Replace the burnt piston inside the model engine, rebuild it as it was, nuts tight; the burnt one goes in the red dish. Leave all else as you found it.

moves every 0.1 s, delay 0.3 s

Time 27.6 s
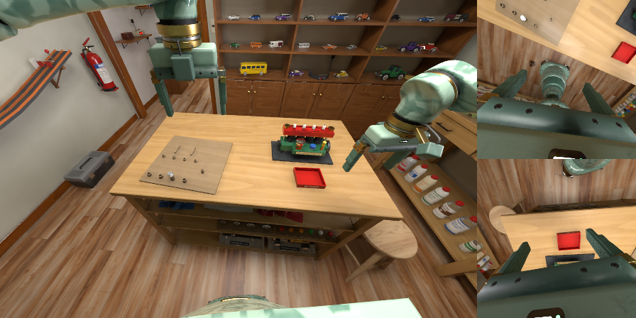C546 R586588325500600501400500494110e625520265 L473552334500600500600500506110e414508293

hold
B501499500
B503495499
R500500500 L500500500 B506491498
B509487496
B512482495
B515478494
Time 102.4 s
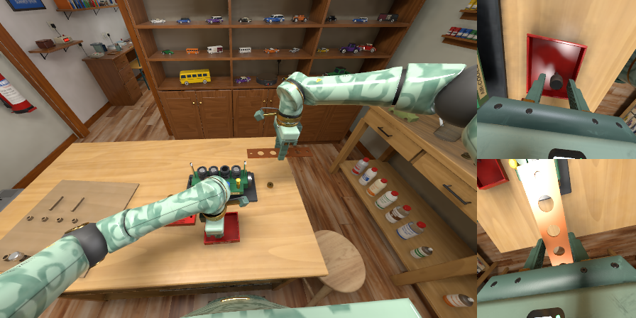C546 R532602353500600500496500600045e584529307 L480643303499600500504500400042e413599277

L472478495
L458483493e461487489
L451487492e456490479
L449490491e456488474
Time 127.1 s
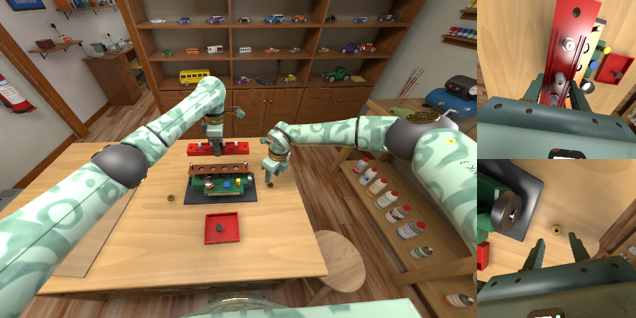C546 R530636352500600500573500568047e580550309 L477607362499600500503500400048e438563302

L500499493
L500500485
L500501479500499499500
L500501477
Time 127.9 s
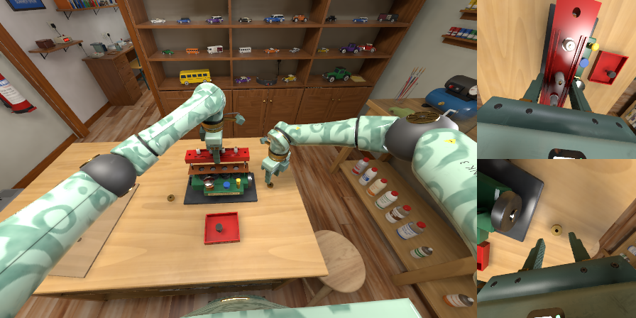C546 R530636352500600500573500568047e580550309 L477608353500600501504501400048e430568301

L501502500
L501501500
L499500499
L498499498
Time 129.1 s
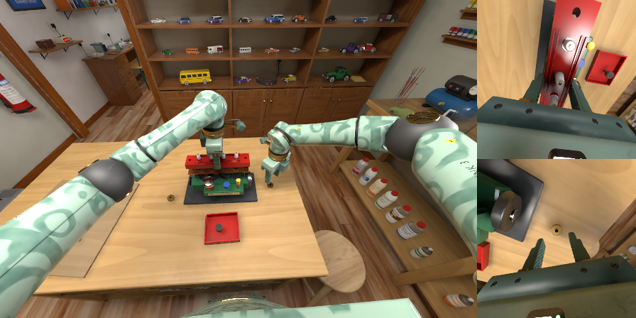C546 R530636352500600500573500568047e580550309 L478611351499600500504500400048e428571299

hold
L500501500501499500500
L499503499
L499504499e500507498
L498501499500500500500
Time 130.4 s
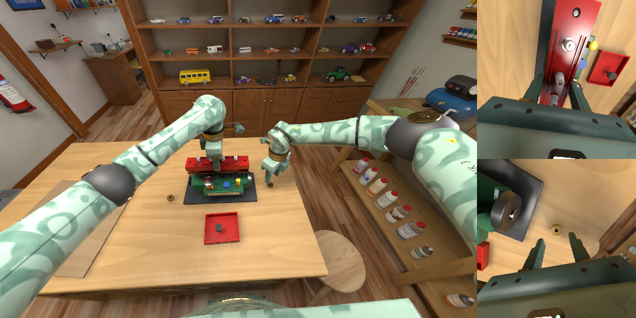C546 R530636352500600500573500568047e580550309 L477614350500600500504500400048e428574298

L500502499
L500505499
L500506500
L500506500
L500504499
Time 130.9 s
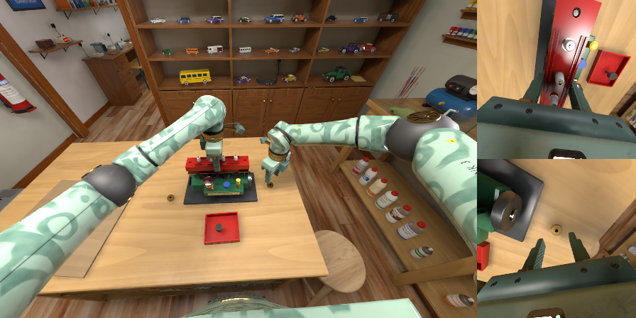C546 R530636352500600500573500568047e580550309 L477615350500600500504500400048e429574298

L500502499
hold
hold
L500501499500500500514
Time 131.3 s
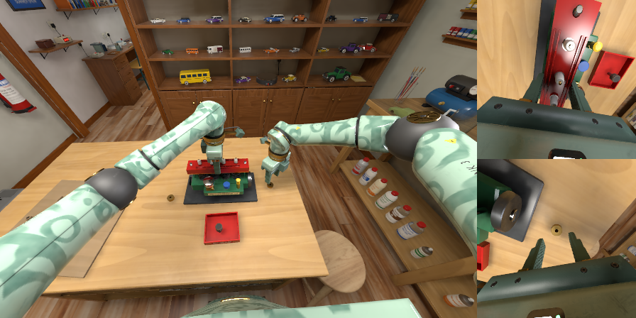C546 R530636352500600500573500568047e580550309 L477618350500600500504500400048e429576297

hold
hold
hold
hold
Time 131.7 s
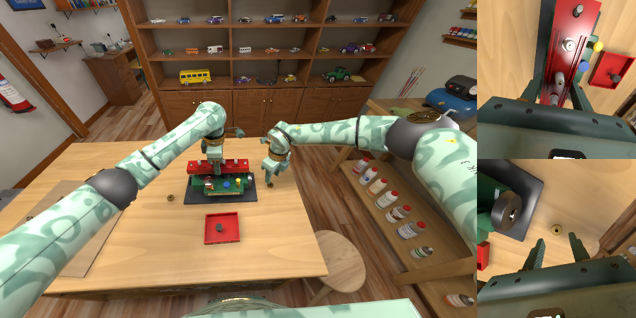C546 R530636352500600500573500568047e580550309 L477618351500600500504500400062e429576297

hold
L500491499
L499482499
L497473499500497500500
L494469498500490500500
L484474495500474500500
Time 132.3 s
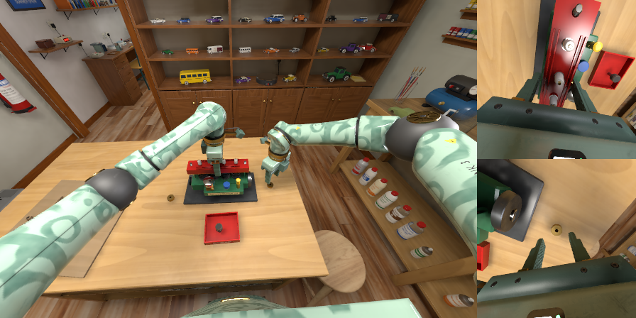C546 R530636352500600500573500568047e580550309 L477617350500600500504500400062e429576298

L473481492500458500495
L468489490500450499500
L466495490499447499496e464488493
L466499489499446500500e466491490
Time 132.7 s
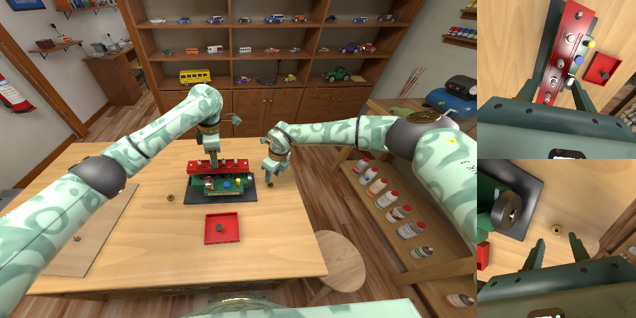C546 R530636352500600500573500568047e580550309 L474606350499600501523501403062e423568300

L467502490499447500496e467491488
L467506490500447500500e468492487
L466509489500447500497e469494485
L466513489499447500500e471497483
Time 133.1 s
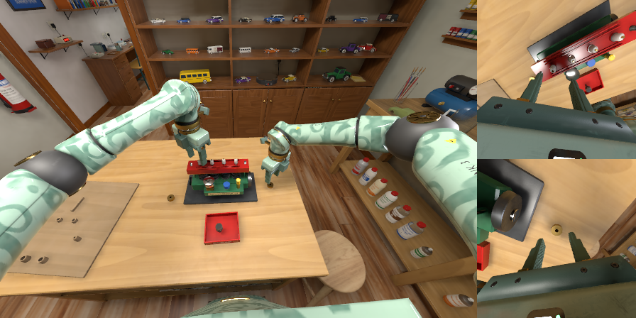C546 R530636352500600500573500568047e580550309 L460603345500600501585501447053e407563297

L467517490499447500500
L467523490500448500500
L468530490500449500500
L473537492500456500500
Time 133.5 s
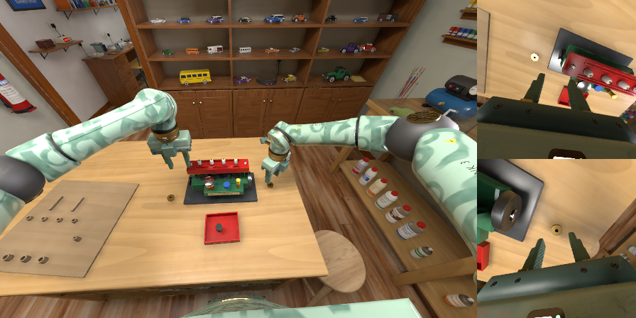C546 R530636352500600500573500568047e580550309 L445607341500600500597500525046e393560290

L478540494500465500500
L485538495501477500500
L492532497501488500500
L496524499500495500500
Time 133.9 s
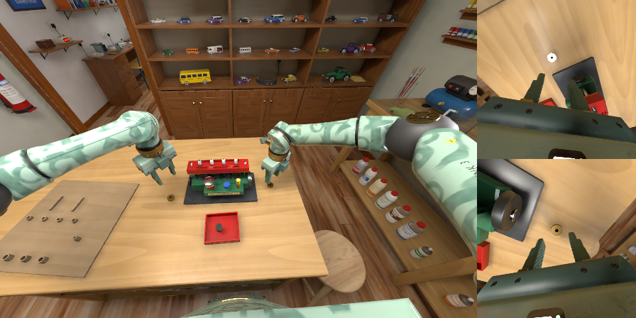C546 R530636352500600500573500568047e580550309 L431620337500600500554500584046e384563282

L499516499
L500507499
hold
hold
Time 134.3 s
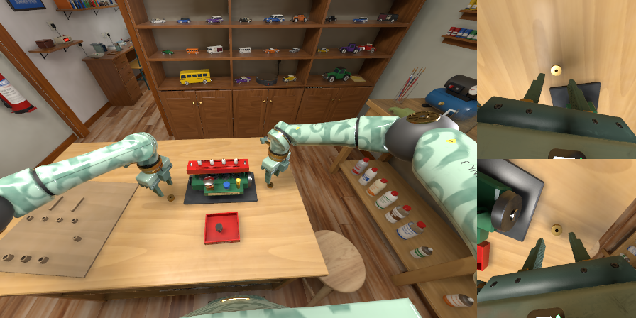C546 R530636352500600500573500568047e580550309 L427635336500600500532500595046e383569279

hold
hold
R500507500 L501507500
R500514500 L501515500
R500521500 L501522499
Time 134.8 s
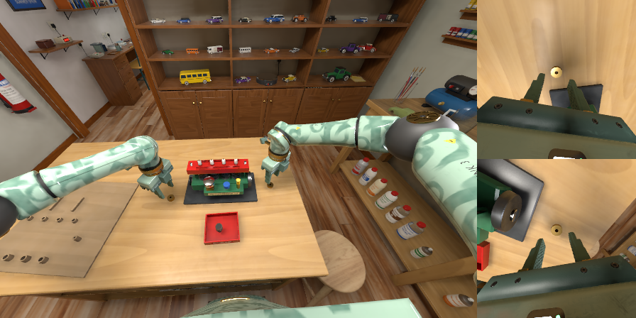C546 R530636352500600500573500568047e580550309 L427637336500600500532500595046e384570278

R500524500 L500524499
R500521500 L500520499
R501514500 L500513500
R501506499 L500507500
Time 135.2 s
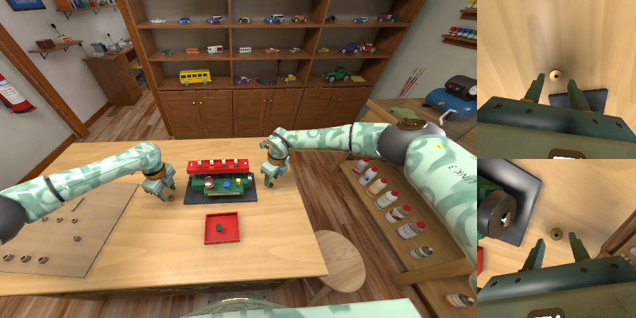C546 R530643352500600500573500568047e578554309 L427644336500600500533500595046e385573278

R500501500
hold
R500500499500501500460 L500499499500500500460
R500500499500501500460 L500499499500500500460
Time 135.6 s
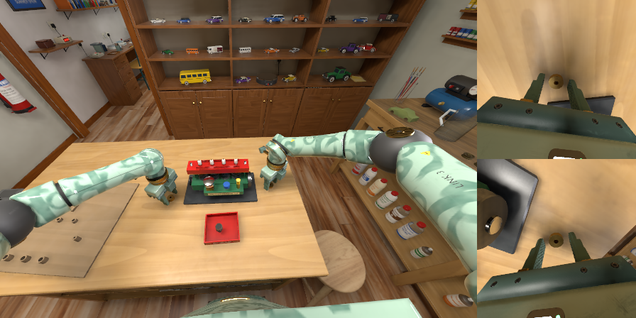C546 R531648353500600500573500568047e577558309 L427650336500600500533500595046e387576278

R500499500500500500460 L500499500500500500472
R500499500500499500490
R500499500501500500490
R500499499501500500490
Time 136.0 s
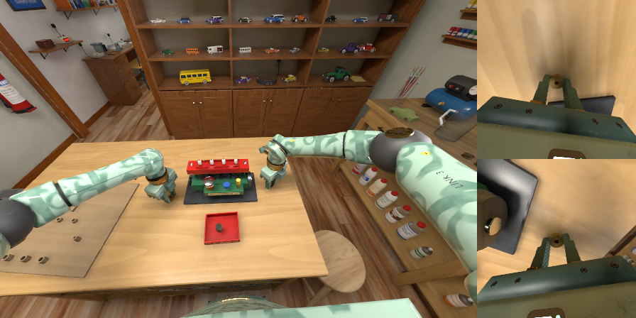C546 R531648353500600500574500567027e577559309 L427650336500600500533500595027e387576278

R500499499500500500500
hold
hold
hold
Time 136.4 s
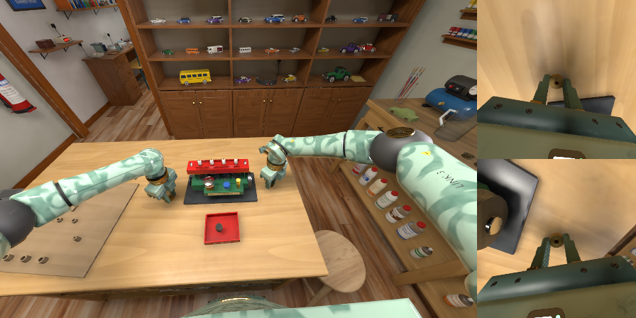C546 R530648353500600501574500568027e577558309 L427649336500600500533500595027e387576278

hold
R500491500 L500492499
R500481500 L501482499
R497468500500498500500 L503469501
R493459499500496500500 L506459503
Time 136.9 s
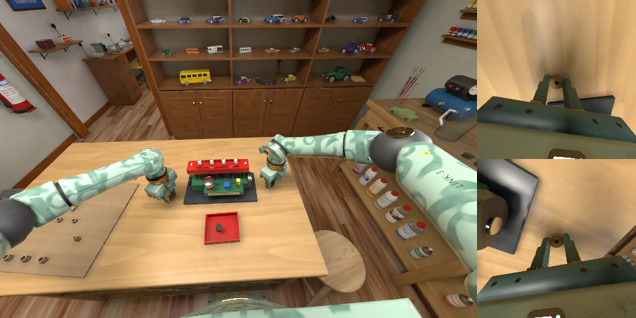C546 R530648352500600500574500568027e577559309 L427649336500600500532500595027e387576278

R487453499500493500500 L510454506
R481453499499489500500 L515453509
R475453499499486500500 L521454512
R472456498500485500500 L524457514
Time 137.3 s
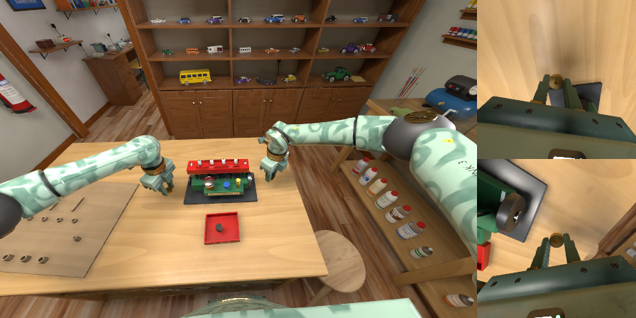C546 R528633353500600501571499571027e579550310 L429635337500600500532500595027e385570279

R470460498500484500500 L526460515
R470464499500484500500 L527463516e523484520
R474470499500486501500 L524470515
R479478498500488501500 L521477513
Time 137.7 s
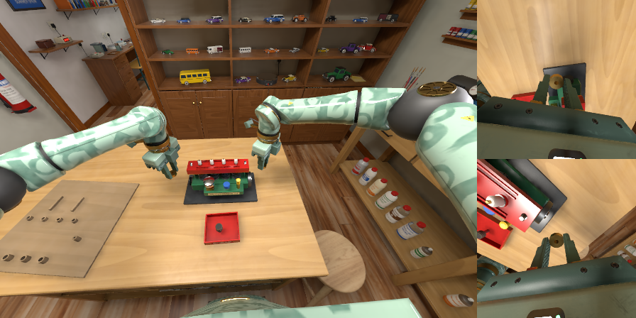C546 R517613352500600501554499584027e575539311 L438615343500600500533500595027e389561287

R485486499500491500500 L516485509
R489492499500494500500 L511491506
L506496503
L502498501501499500500
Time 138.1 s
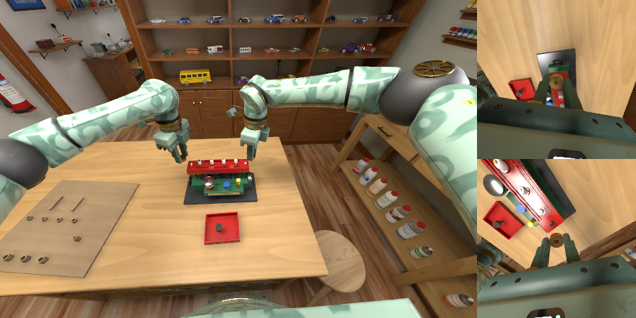C546 R507602351500600501536500593027e566531312 L448603349500600500533500595027e399554295

hold
hold
hold
R495505501 L503506498
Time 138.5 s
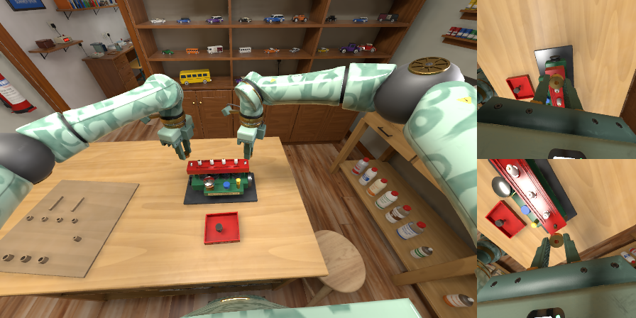C546 R505601351500600500532500595027e564531312 L450602350500600500532500595027e402552296

R492511503 L507512496
R493514503 L506515497
R495515501 L503515498
R498512500 L501513499
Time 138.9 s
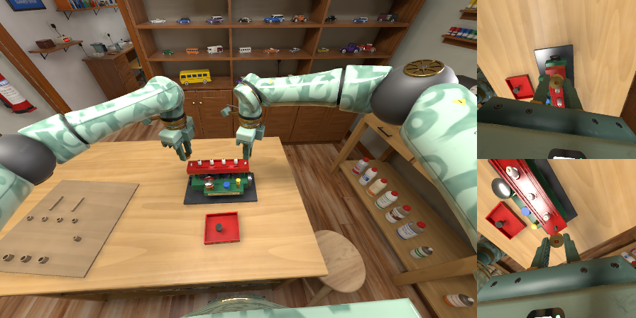C546 R503603352500600500532500595027e563531312 L451604350500600500532500595027e402553296

R500509499 L500509499
hold
hold
hold
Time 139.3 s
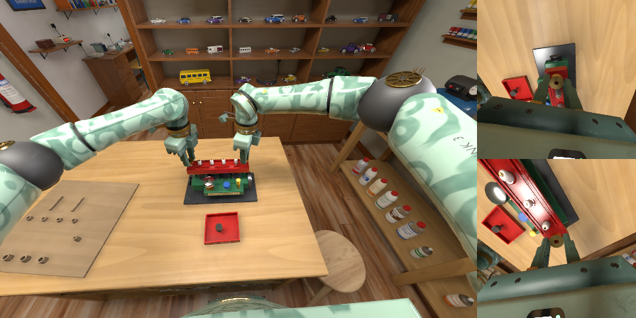C546 R502608352499600500533500595027e560535313 L453609350500600501532499595027e403557296

R501501499 L499500499
R501498499
hold
R501499499
R501500500
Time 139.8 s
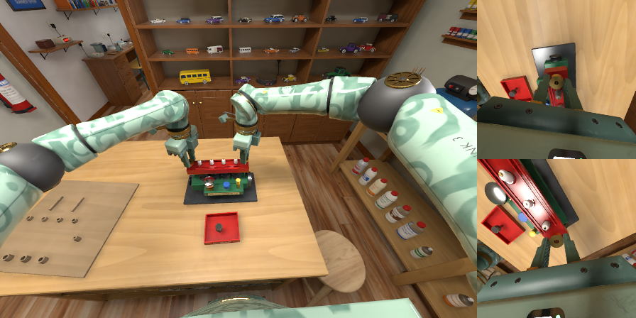C546 R501608352499600501533500595027e560535313 L453610350500600501532499595027e402557296

R500500501
R498500500
R497500499
R498500498
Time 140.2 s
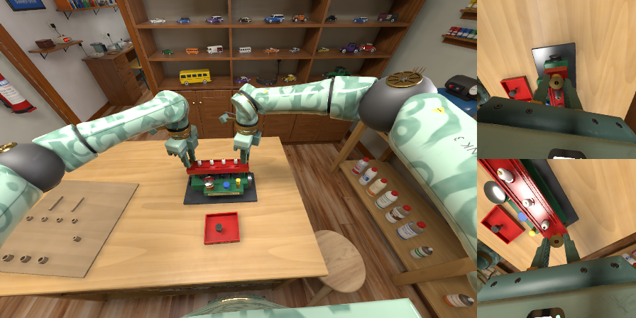C546 R502608352499600500533500595027e560535313 L453611349500600501532499595027e402557296

hold
R500500498
R501500497
R502500499
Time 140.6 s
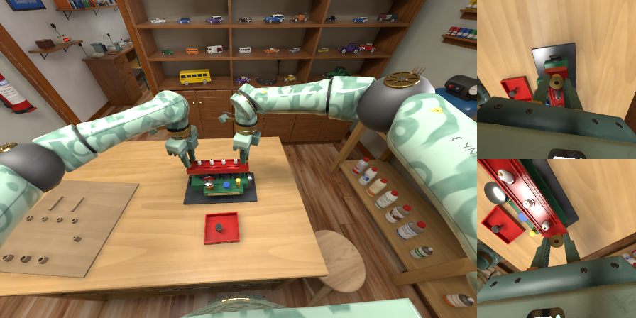C546 R501608352500600500533500595027e559535313 L453611349500600501532499595027e402558296

R502500501
R500500502
R499499502
R498499502
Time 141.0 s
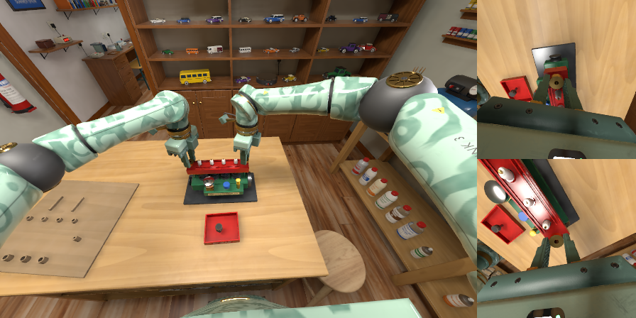C546 R502608352499600500532500595027e560535313 L453611349500600501532499595027e402557296

R497499501
R497499500
R497499498
R499499498
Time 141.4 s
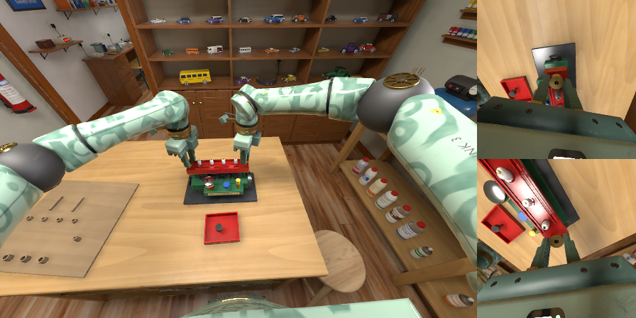C546 R502609352500600499533501595027e559536313 L452611350500600501532499595027e402558296

R500500498
R500500499
R500501501
hold
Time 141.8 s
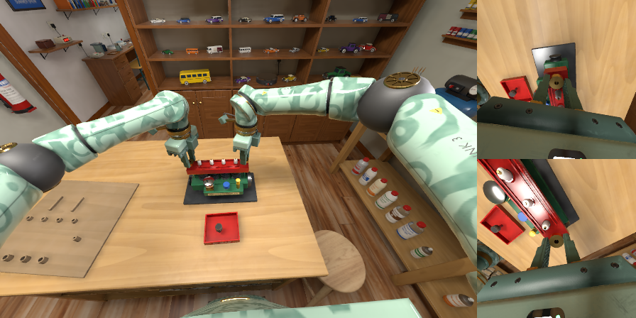C546 R502609352500600500533500595027e560536313 L452611349500600501532499595027e402557296

hold
R499499500
hold
L499499499
